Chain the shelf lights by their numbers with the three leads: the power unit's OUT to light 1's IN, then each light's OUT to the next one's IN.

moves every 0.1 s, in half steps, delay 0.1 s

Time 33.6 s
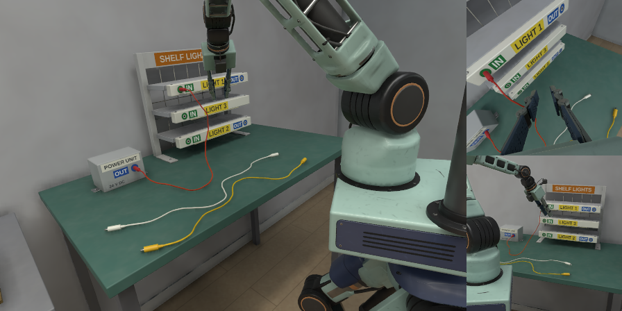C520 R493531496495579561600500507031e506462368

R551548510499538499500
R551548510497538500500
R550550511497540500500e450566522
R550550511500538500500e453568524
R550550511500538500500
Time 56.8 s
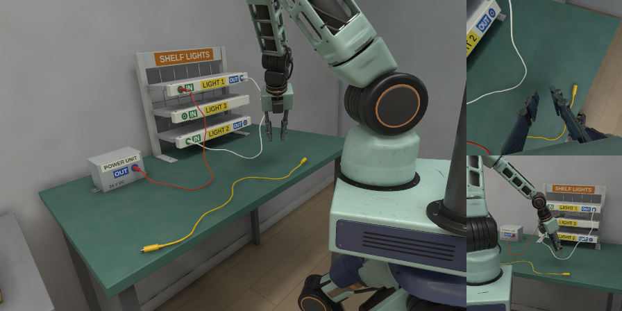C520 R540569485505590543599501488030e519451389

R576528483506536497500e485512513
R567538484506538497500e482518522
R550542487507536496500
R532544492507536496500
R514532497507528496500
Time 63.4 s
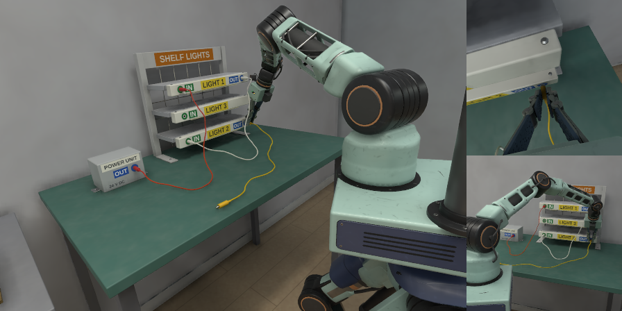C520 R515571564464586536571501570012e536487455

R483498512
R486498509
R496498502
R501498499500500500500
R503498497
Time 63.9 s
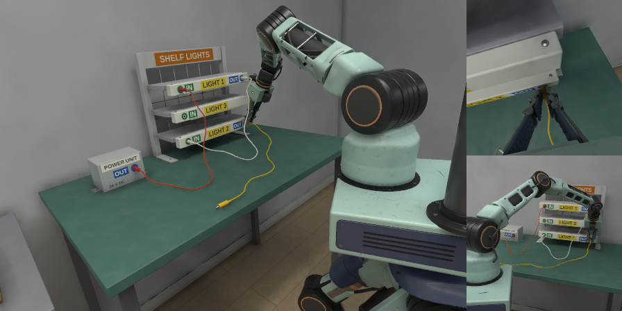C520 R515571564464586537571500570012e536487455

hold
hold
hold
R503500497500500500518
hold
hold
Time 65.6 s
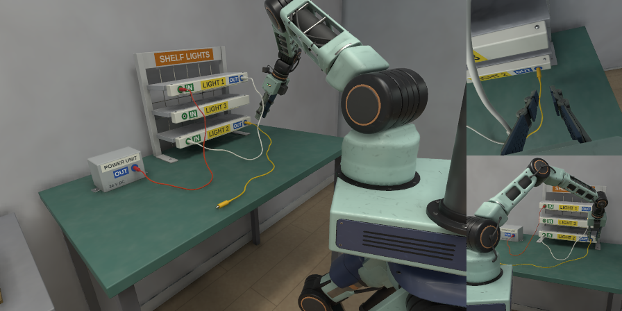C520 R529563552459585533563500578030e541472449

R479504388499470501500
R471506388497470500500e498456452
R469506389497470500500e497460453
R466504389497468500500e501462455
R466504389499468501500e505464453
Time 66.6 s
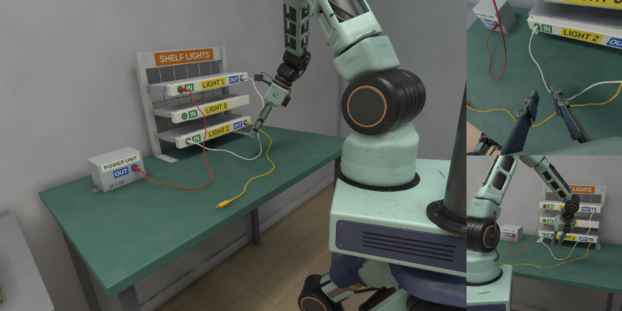C520 R516565493446584508513499599030e546448422

R461506392499468501500
R461506395499470501500
R461508392499470501500
R464510395499470501500e497486468
R464510395497470500500
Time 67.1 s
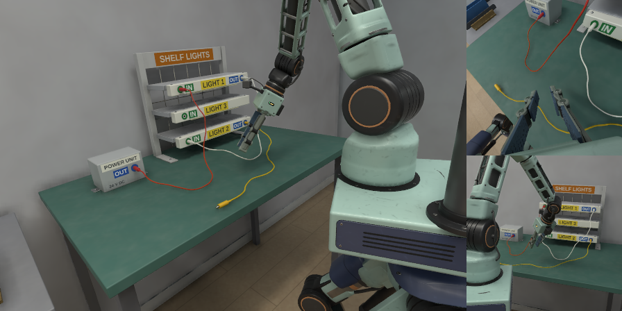C520 R505567461445583491483499599030e548442410

R462514394497470500500
R464518395499472501500
R462522394499470501500
R467526404499470501500
R472530419499472501500
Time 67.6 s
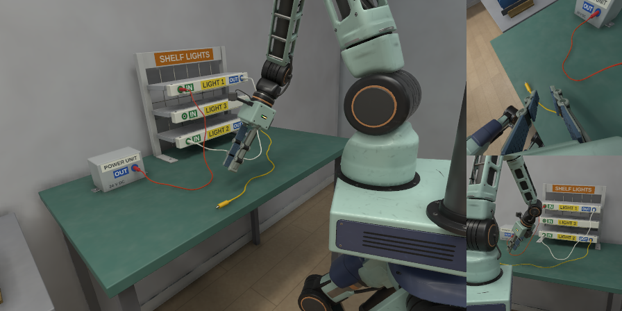C520 R495572432449583476457500590030e546441404

R478536438497472503500
R487538461497470503500
R494530480499478501500
R498512493500490500500
R501502499
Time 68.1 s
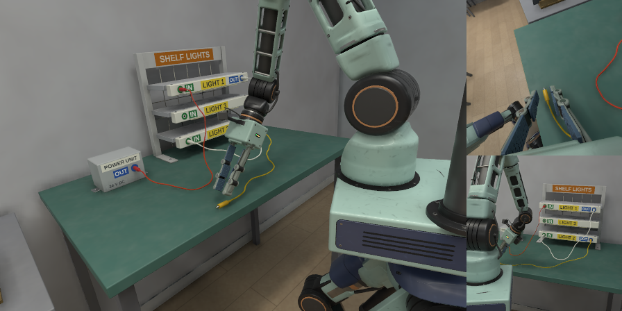C520 R491581420455582464437500578030e538445409

hold
hold
R499514501500500500492
R500526503500498500500
R500532503
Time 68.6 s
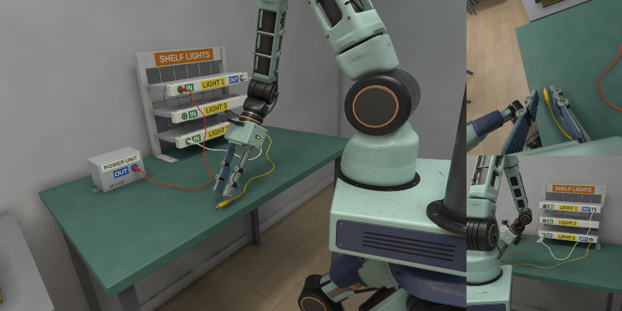C520 R491583420456582464437500577027e536447411

R501530501
R500526500
R500520500
hold
hold
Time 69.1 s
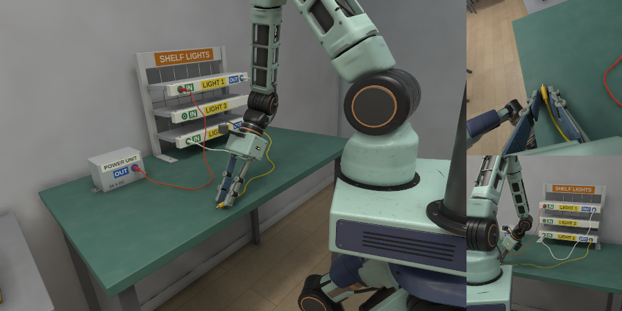C520 R491589420456582463436500577022e533450416

R500506500500500500490
R500506500500500500490
R500506500501500499490
R499504501501500499483
hold
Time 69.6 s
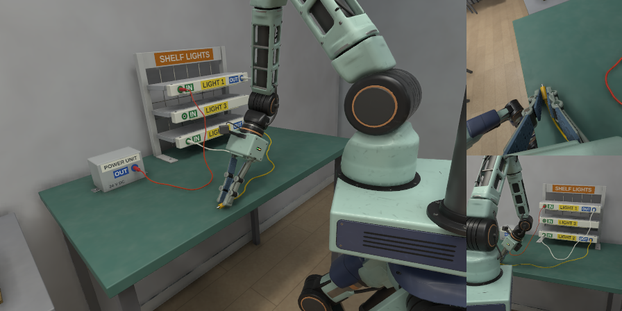C520 R491589420456582463436500577012e533450416

hold
hold
hold
R500484506501504499500
R500464511503508497500
R502442527504520496500
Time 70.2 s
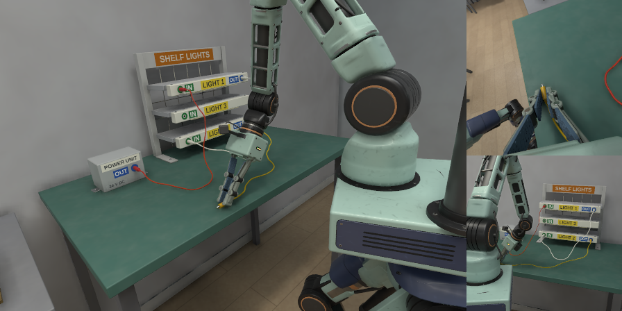C520 R491587421456582465437500578012e536447413

R506434544505530491500
R508430562505536488500
R507434575505536488500
R507442586504538490500
R509448590503538491500
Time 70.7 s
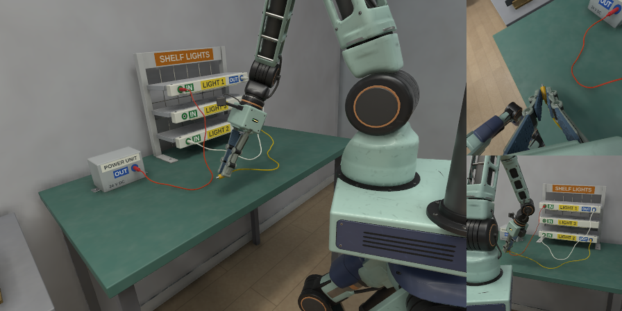C520 R493569436455587482462500593012e549439400

R512452593503538491500
R512458593503538491500
R509460593501538496500
R506460596501540499500e487504505
R503462596501540499500
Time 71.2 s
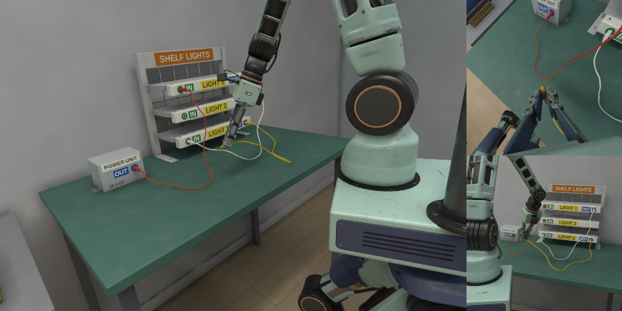C520 R495558459457590497493501600012e551438399

R498464596501538501500
R492468599503538503500
R486472600503538506500
R475474597504540507500
R465478596505540510500
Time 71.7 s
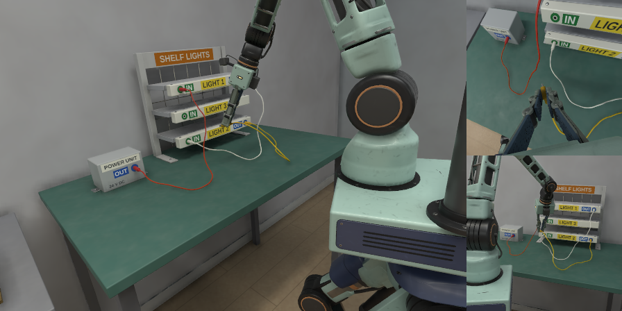C520 R494549485458590512529500596012e544441404

R452488589506538508500
R439494580507536510500
R423498559509536511500
R413498534509536511500e443524488
R415500500509530508500e448516468
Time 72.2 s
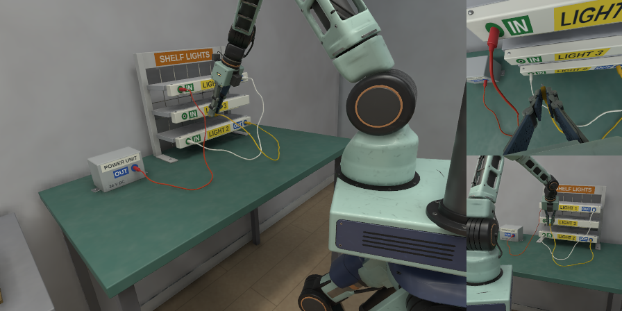C520 R478546508459585533563500578012e529449409

R427500473507520507500e462508456
R449498464504510504500e479502461
R465500467
R484500482
hold
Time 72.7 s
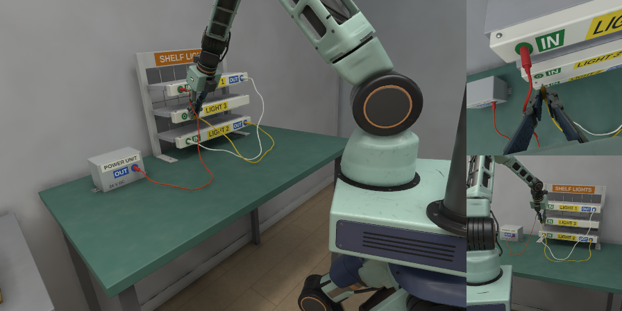C520 R463546503461582542573500569012e523451402

R500500497
hold
hold
hold
hold
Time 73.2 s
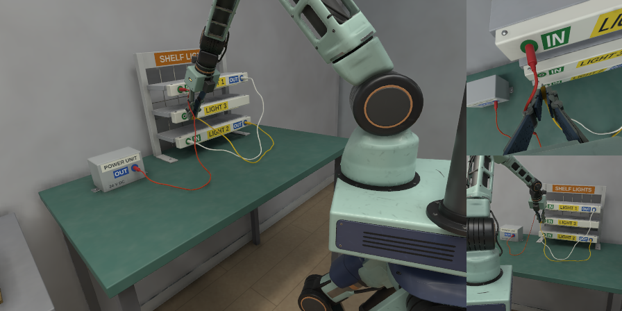C520 R462546502460582541572500569012e523450401

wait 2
R495502512500502500500
R488502522
R485502525
R485500519
R488500513501500501500
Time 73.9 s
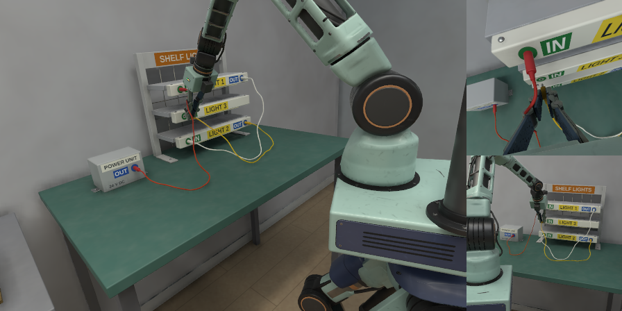C520 R460546506461582541573500568012e519453404

R489500512
R489500512
R489498512
R490498510
R493500507
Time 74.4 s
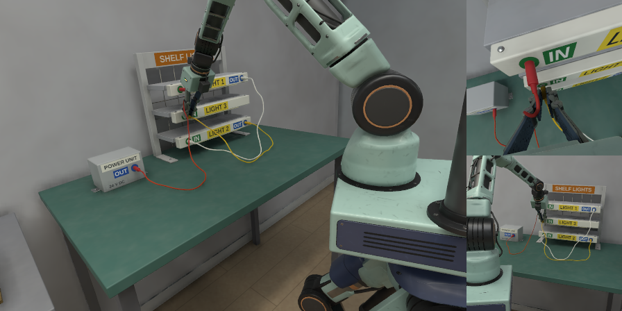C520 R458546508461582541573500568012e518455405

hold
hold
hold
hold
R490498510503500503500
R488498513
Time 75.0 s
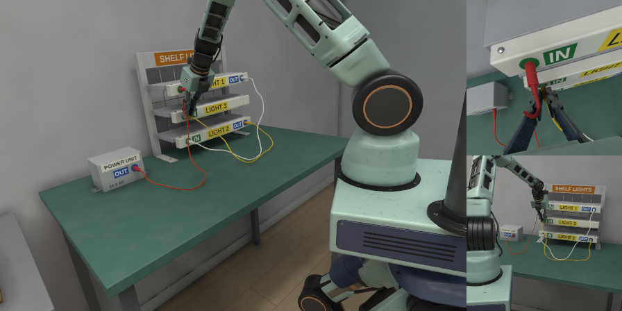C520 R458546508461582541573500568012e518455405

hold
hold
R497498503
R501500499501502501500
hold
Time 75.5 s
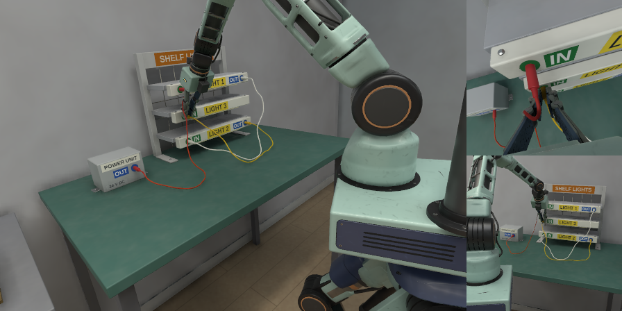C520 R457546509461582542573500568012e518455406

R501500499500500500500
hold
hold
R501500499499500499500
R501500499499500499518
hold
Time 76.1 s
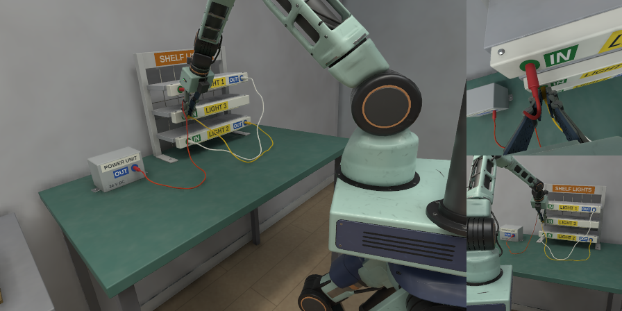C520 R457546509461582542573500568012e518455405

hold
hold
R501496499
R512482490
R528468479
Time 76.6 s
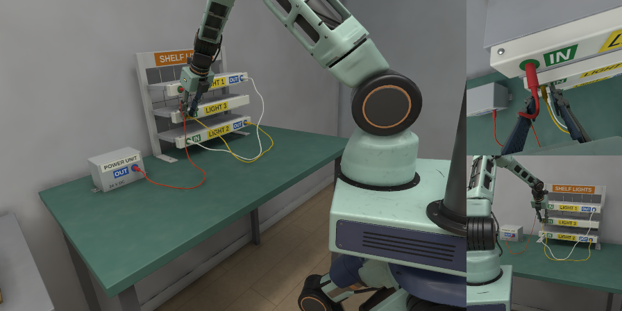C520 R458546508461582542573500568030e518455405

R550462473
R567466469
R577478470
R581490469499500499540
R581492466500500500540
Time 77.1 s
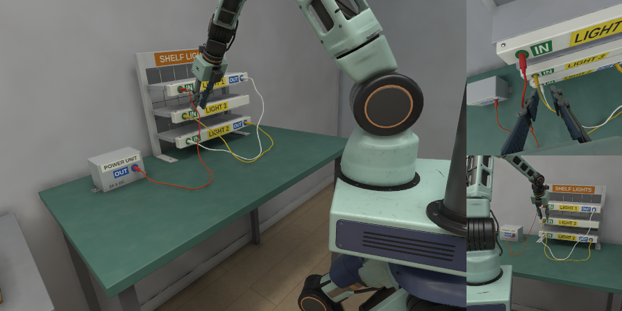C520 R472538501461582542573500568030e531445398

R576488459500500500540
R568482454499500499540
R559480451499500499529
R548484457
R536488468
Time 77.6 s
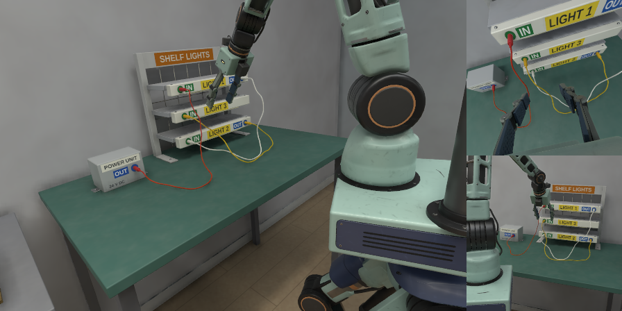C520 R491534490460581542573500568081e553436390

R518494484
hold
hold
hold
hold
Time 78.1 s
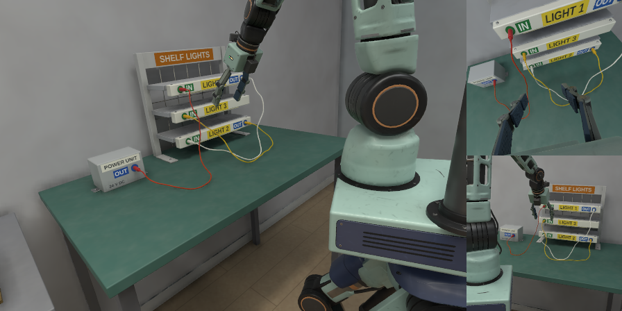C520 R496532486461582542573500568083e562435388

hold
hold
hold
hold
hold
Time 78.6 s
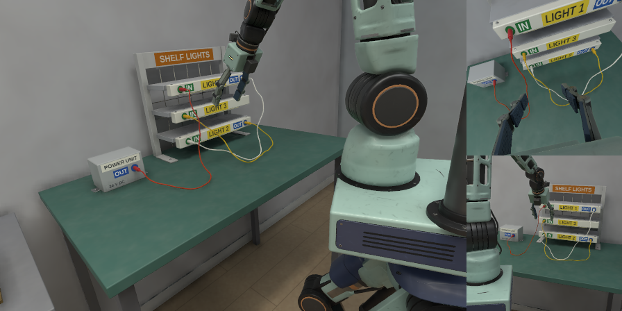C520 R496532486461582542573500568083e561435388

hold
hold
hold
hold
hold
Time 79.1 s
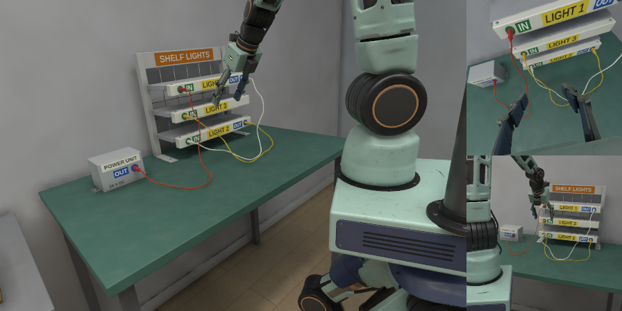C520 R496532486461582542573500568083e561435388

done
